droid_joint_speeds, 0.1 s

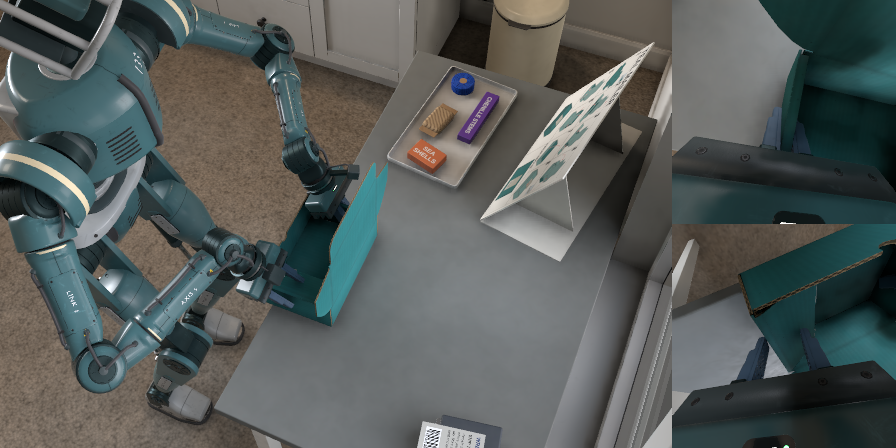R joints 32 38 -61 120 23 -77 79, 430 -101 848, 50 18 -85, 12 95 27, 45. L joints 40 35 -69 104 23 -72 59, 486 119 804, 50 -6 -86, -12 -99 0, 9. Torso joints 427. Base. Camera 842 -841 2322, -21 52 -83, 95 30 -5

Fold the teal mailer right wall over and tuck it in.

[0.22, -0.46, -0.33, -0.56, -0.41, -0.54, -0.17, 0.59, 0.00, 0.00, 0.00, 0.00, 0.00, 0.00, 0.00, 1.00, 0.000, 0.000, 0.000, 0.00]
